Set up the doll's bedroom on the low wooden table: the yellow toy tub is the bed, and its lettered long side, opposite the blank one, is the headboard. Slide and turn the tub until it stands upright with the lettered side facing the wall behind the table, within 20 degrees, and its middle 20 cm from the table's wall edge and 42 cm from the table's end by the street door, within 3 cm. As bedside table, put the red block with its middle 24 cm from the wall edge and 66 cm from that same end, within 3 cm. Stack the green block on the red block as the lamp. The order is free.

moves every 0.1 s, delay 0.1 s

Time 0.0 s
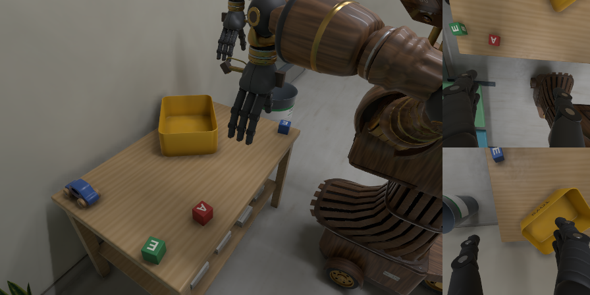C538 R517581516500600500445500416126t500425645i523574647m500574647r477574647e598549504 L525582391500600500555500584126t500576645i523426647m500426647r477426647e581534327

hold
R500498500e500499500 L500498500
R500495500e500495500 L500495500
R500490500e500490500 L501490500e500491500
R500485500e500485500 L501485500e500486500
R501480500e500481500 L501481500e500481500
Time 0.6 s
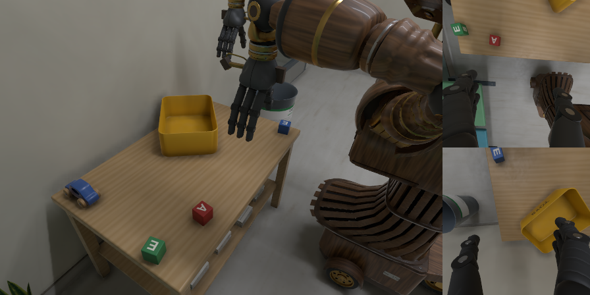C538 R517578516500600500445500416126t500425645i523574647m500574647r477574647e598547504 L525579391500600500555500584126t500576645i523426647m500426647r477426647e581532327

R500477500e498485501 L500477500e501478501
R500473500e497487502 L500473500e503474502
R500474500e498483501 L500473500e503473503
R500475500e500479500 L500475500e502475502
R500477500e500477500 L500478500e500478500
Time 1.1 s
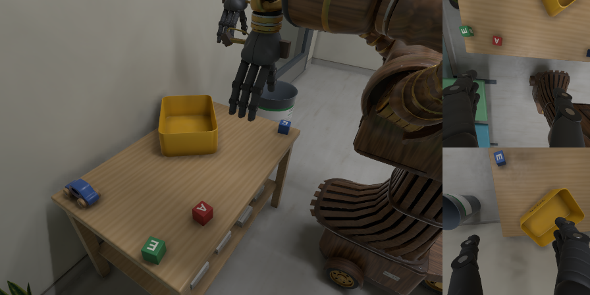C538 R517565516500600500445500416126t500425645i523574647m500574647r477574647e597538504 L525566391500600500555500584126t500576645i523426647m500426647r477426647e582519328

R500477500e500477500 L500477500e500478500
R500477500e500478500 L500477500e501478500
R500477500e500478500 L501477500e500478500
R499478500e500478500 L501478500e500479500
R499478500e500477500 L500478500e500479500
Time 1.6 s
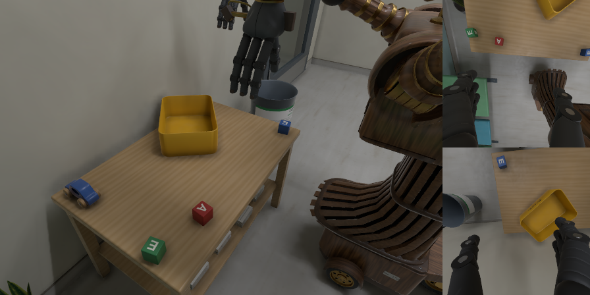C538 R517552516500600500445500416126t500425645i523574647m500574647r477574647e597525504 L525553391500600500555500584126t500576645i523426647m500426647r477426647e582506328

R500478500e500477500 L500478500e500479500
R500476500e500477500 L500476500e501477501
R500476500e500478500 L500477500e501478500
R500476500e500478500 L500477500e500478500
R500477500e500478500 L500477500e500478500
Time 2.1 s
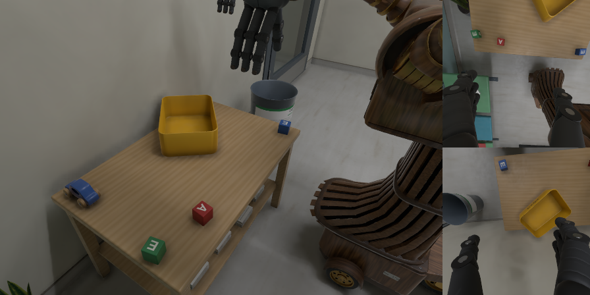C538 R517539516500600500445500416126t500425645i523574647m500574647r477574647e597513504 L525541391500600500555500584126t500576645i523426647m500426647r477426647e582494328

R499478500e500477500 L501478500e500478500
R500478500e500477500 L501478500e500479500
R500477500e500477500 L500477500e500478500
R500477500e500477500 L500477499e500479500
R500480500e501475499 L500480500e499481498
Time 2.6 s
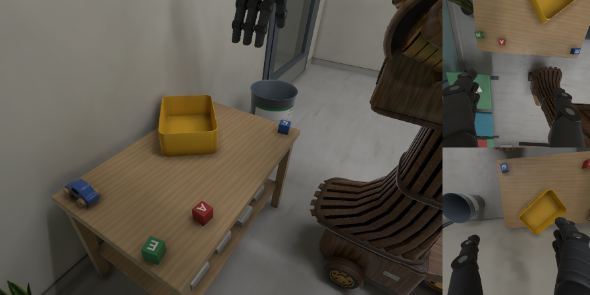C538 R517527516500600500445500416126t500425645i523574647m500574647r477574647e597500504 L525529391500600500555500584126t500576645i523426647m500426647r477426647e582481328

R500484500e503470498 L500485500e497486497
R500489500e503478498 L501490500e498490498
R500493500e501491499 L501494500e500495499
R500498500
hold
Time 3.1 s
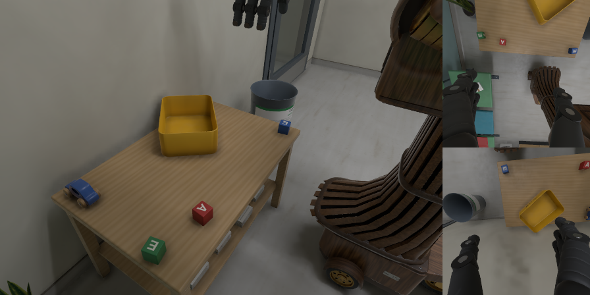C538 R517521516500600500445500416126t500425645i523574647m500574647r477574647e598489504 L525523391500600500555500584126t500576645i523426647m500426647r477426647e581475327

hold
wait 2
L500499500
L498499499
L496500499501499501500
L495500498502499501500
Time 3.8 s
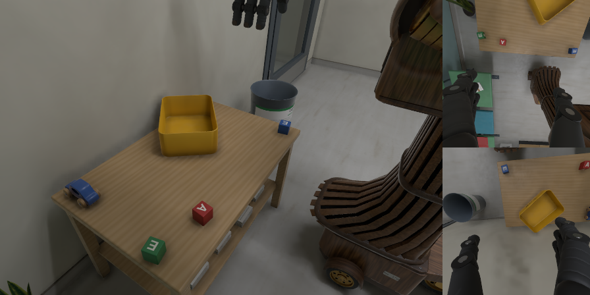C538 R517521516500600500445500416126t500425645i523574647m500574647r477574647e598489504 L524522391500600500555500584126t500576645i523426647m500426647r477426647e581474327

L493500497502499502500
L490500496503498502500
L488501496503498502500
L487502496503498502500
L485502496504497502500
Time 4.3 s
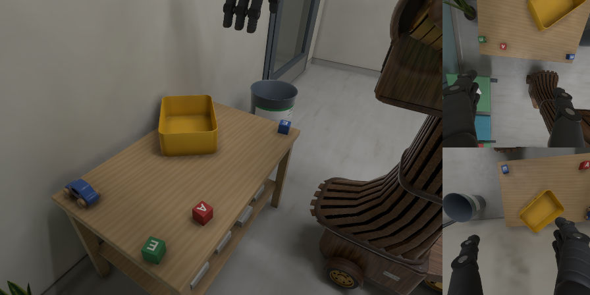C538 R517521516500600500445500416126t500425645i523574647m500574647r477574647e598489504 L519523389497600505552498585126t500576645i523426647m500426647r477426647e578480324

L483503495505497503500
L482504494505496503500
L481505493505495503500
L480507494505495503500
L478508495505495502500
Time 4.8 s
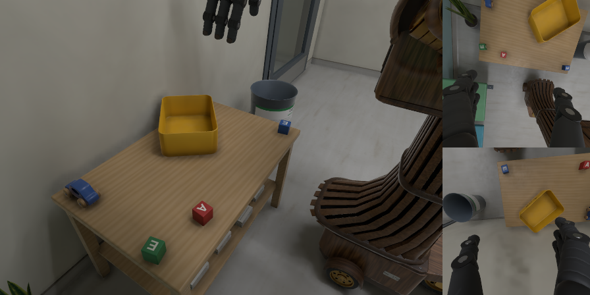C538 R517521516500600500445500416126t500425645i523574647m500574647r477574647e598489504 L510525387492599513546492588126t500576645i523426647m500426647r477426647e572493321

L477510495505495502500
L477512495506494502500
L476514495507494502500
L475516496506493501500
L475518499506493500500e488527506
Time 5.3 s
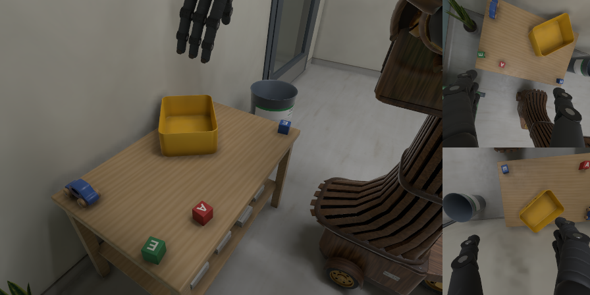C538 R517521516500600500445500416126t500425645i523574647m500574647r477574647e598489504 L497531384486596523537483591126t500576645i523426647m500426647r477426647e564512321

L477519500506493500500e485531508
Re500501500 L477522503506493499500e484538512
L476525504506492498500e484538515
L476527507506492498500
L479528510505493497500
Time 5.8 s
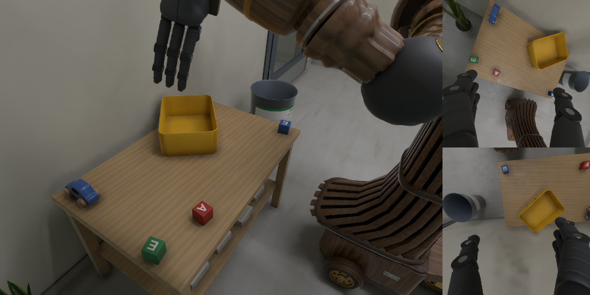C538 R517521516500600500445500416126t500425645i523574647m500574647r477574647e598489504 L483543385485593533524471593126t500576645i523426647m500426647r477426647e556531326

L480528513505493497500
L481530516505493496500
L483531518504494496500
L486531522503494495500
L488531525503494494500
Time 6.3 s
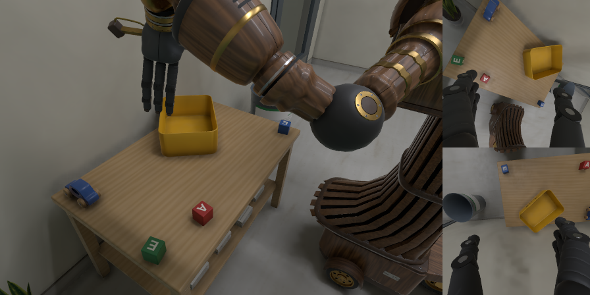C538 R517521516500600500445500416126t500425645i523574647m500574647r477574647e597490504 L472560392487591540510461591126t500576645i523426647m500426647r477426647e548550339

L490531527503495494500
L492530529503496494500
L494529531502496494500
L496527533501497494500
L498525534501497494500
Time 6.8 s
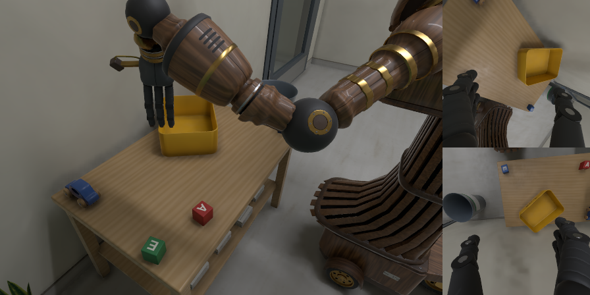C538 R517521516500600500445500416126t500425645i523574647m500574647r477574647e597490504 L467577408494589544496456589126t500576645i523426647m500426647r477426647e543564357

L500524534501498494500
L503522534500499494500
L504520534500499495500
L505518533500499495500
L506516532500499495500
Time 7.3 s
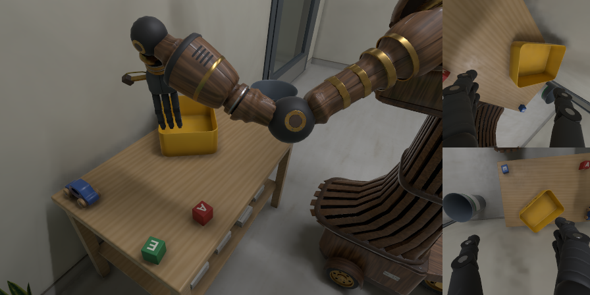C538 R517521516500600500445500416126t500425645i523574647m500574647r477574647e597490504 L468590427503589545488455589126t500576645i523426647m500426647r477426647e541572375

L507514530499500495500
L507512528499500496500
L507510526499500497500
L507509523499500497500
L507507520499500497500
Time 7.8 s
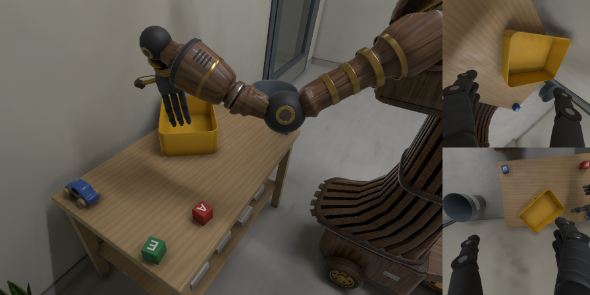C538 R517521516500600500445500416126t500425645i523574647m500574647r477574647e597490504 L471598443511589544484458589126t500576645i523426647m500426647r477426647e541575390

L506505517500500498500
L505504514500501498500
L504503510
L503501507
L502501503
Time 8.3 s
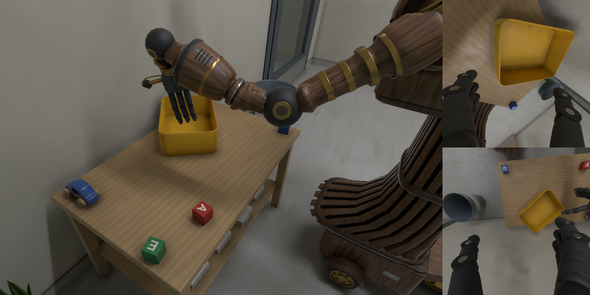C538 R517521516500600500445500416126t500425645i523574647m500574647r477574647e597490504 L474601452515589543483459590126t500576645i523426647m500426647r477426647e541576397

L501500501
L500500500500500499500
L500499500
hold
hold
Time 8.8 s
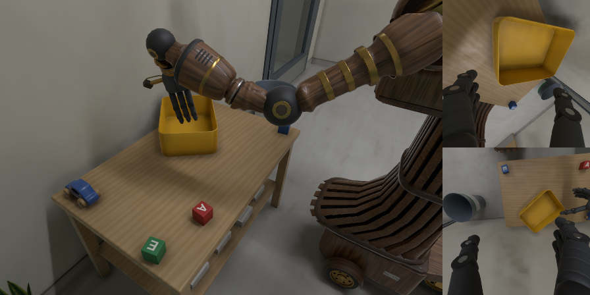C538 R517521516500600500445500416126t500425645i523574647m500574647r477574647e597490504 L475601453516589543482460590126t500576645i523426647m500426647r477426647e541576398

L500502500t500499500i500501500m500501500r500501500
L500515500498500498500t500491500i500509500m500509500r500509500
L500528500497500495500t500488500i500512500m500512500r500512500
L500534500497500493500t500489500i500511500m500511500r500511500
L500534500497500493500t500491500i500511500m500511500r500511500
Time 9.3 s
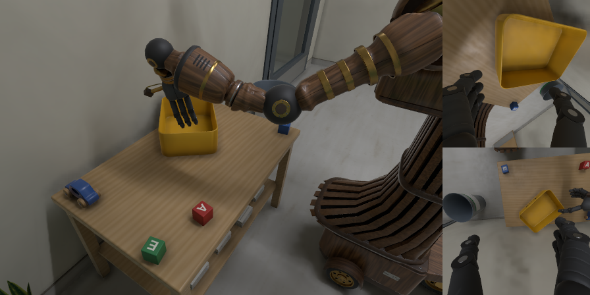C538 R517521516500600500445500416126t500425645i523574647m500574647r477574647e598490504 L475610453521589541481463591113t500567645i523436647m500436647r477436647e542576400

L500529500497499495500t500493500i500511500m500511500r500511500
L500522500498499497500t500494500i500511500m500511500r500511500
L500511500499500498500t500494500i500511500m500511500r500511500
Lt500493500i500511500m500511500r500511500
Lt500492499i500511500m500511500r500511500
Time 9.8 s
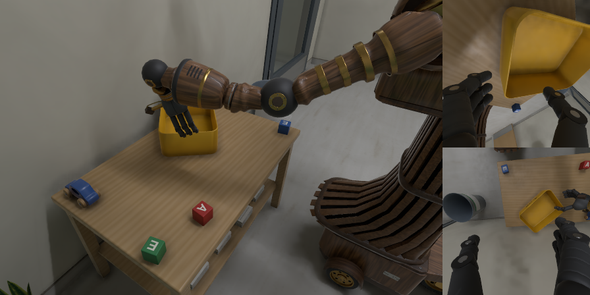C538 R517521516500600500445500416126t500425645i523574647m500574647r477574647e598490504 L475622453528588538477468592087t500557646i523452647m500452647r477452647e540574404

Lt500491499i500511500m500511500r500511500
Lt500490500i500512500m500512500r500512500
Lt500490500i500512500m500512500r500512500
Lt500490500i500512500m500512500r500512500
Lt500490500i500506500m500506500r500506500
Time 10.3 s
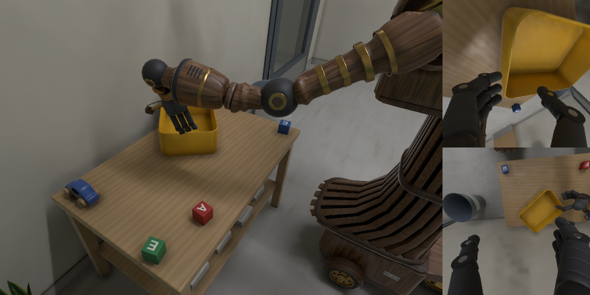C538 R517521516500600500445500416126t500425645i523574647m500574647r477574647e597490504 L475621453528588538477468592058t500545645i523469647m500469647r477469647e540574404

Lt500489500i500505500m500505500r500505500
L500504500t500495500i500506500m500506500r500506500
L500516499t500495500
L500526499t500494500i500506500m500506500r500506500
L500530500i500506500m500506500r500506500
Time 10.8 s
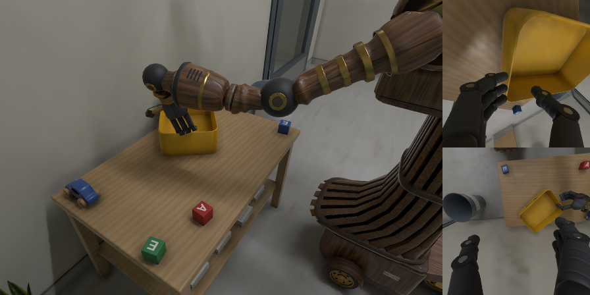C538 R517521516500600500445500416126t500425645i523574647m500574647r477574647e597490504 L475626452528588538477468592039t500535645i523478647m500478647r477478647e540574405

L500527500t500494500i500506500m500506500r500506500
L500522500t500494500i500506500m500506500r500506500
L500515500t500494500i500506500m500506500r500506500
L500510500t500494500i500506500m500506500r500506500
L500506500t500494500i500506500m500506500r500506500
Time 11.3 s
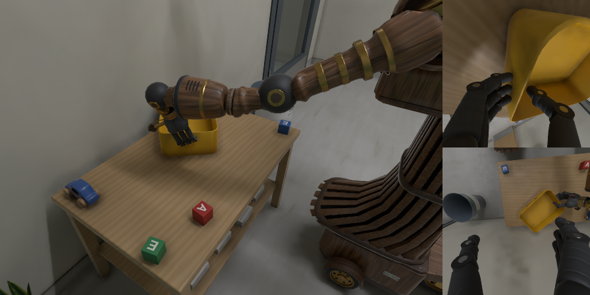C538 R517521516500600500445500416126t500425645i523574647m500574647r477574647e597490504 L475639452528588538477468592023t500527645i523486647m500486647r477486647e540572407

Lt500494499i500501499m500506499r500506499
Lt500494499m500506499r500506499
Lt500494500m500506500r500506500
Lt500495500i500499500
Lt500495500m500503500r500503500
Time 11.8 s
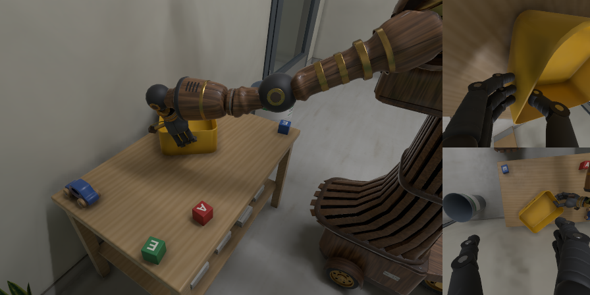C538 R517521516500600500445500416126t500425645i523574647m500574647r477574647e597490504 L475640452528588538477468592007t500519645i523488646m500494647r477494647e540572408

Lt500495500
Lt500498499m500503499r500503499
Lt500489495i500505498m500508496r500508496
Lt500481490i500510496m500513494r500513494
Lt500477488i500512495m500515493r500515493
hold
L500499500500500500500t500478489i500505498m500515493
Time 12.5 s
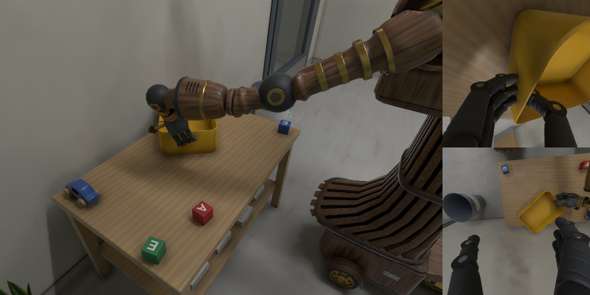C538 R517521516500600500445500416126t500425645i523574647m500574647r477574647e597490504 L475640452528588537478468592000t500514644i523495643m500496647r477496647e540572408

hold
hold
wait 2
L499498500
hold
hold
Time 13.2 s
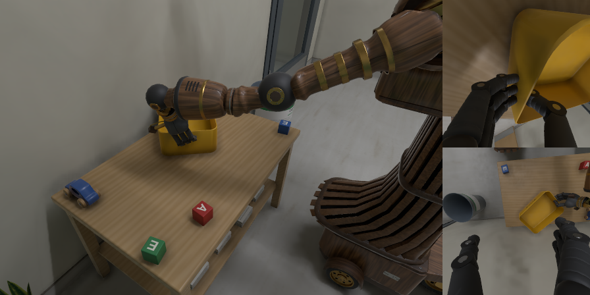C538 R517521516500600500445500416126t500425645i523574647m500574647r477574647e597490504 L475640452528589537478468592000t500514644i523496643m500496647r477497647e539571408

L502498500500498500500
L505498499499495500500
L510499498498493500500
L513499498498491500500
L516500499498487499500
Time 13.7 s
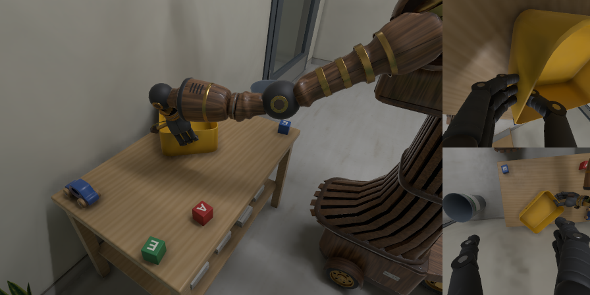C538 R517521516500600500445500416126t500425645i523574647m500574647r477574647e597490504 L477639452526589537473470592000t500514644i523496643m500496647r477497647e543578405

L520499500497484499500
L522499501496483498500
L522499502496482498500
L521499504497482497500
L520500505497482497500
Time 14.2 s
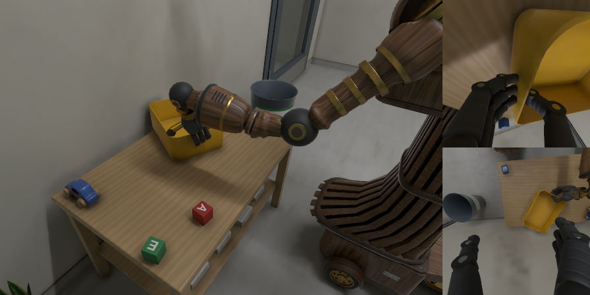C538 R517521516500600500445500416126t500425645i523574647m500574647r477574647e597490504 L487639452517592536447477582000t500513644i523495644m500496647r477497647e556592396

L519499506496482497500
L518499508497482496500
L517499509497482496500
L516500510497482496500
L514500512497482496500
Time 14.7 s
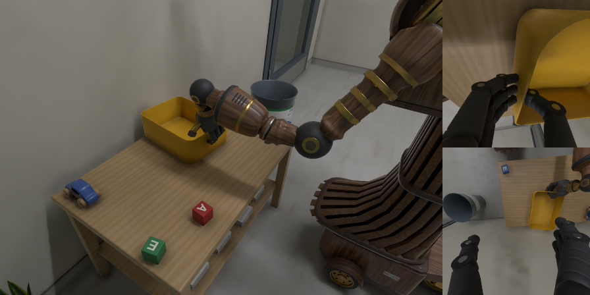C538 R517521516500600500445500416126t500425645i523574647m500574647r477574647e598490504 L497640456510593535421486560000t500513644i523496644m500496647r477497647e565600395

L514499513498482495500t500480490i500506497m500515492r500514492
L512500514498482495500
L510500515498482495500
L509500516498483495500
L507500516499482495500
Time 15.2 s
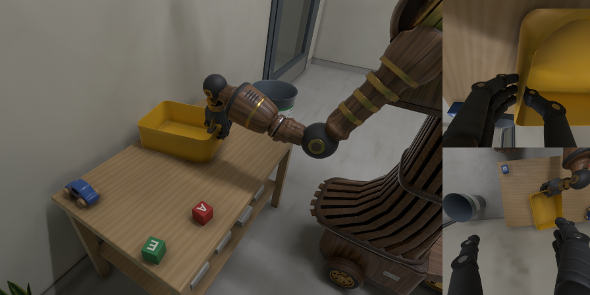C538 R517521516500600500445500416126t500425645i523574647m500574647r477574647e597490504 L504639463507594533405496531000t500512643i523496643m500496647r477496647e572603400

L505500517500482495500
L503500517500482495500
L501500517500482494500
L499500517500482494500t500482491r500516492
L497500517500482495500
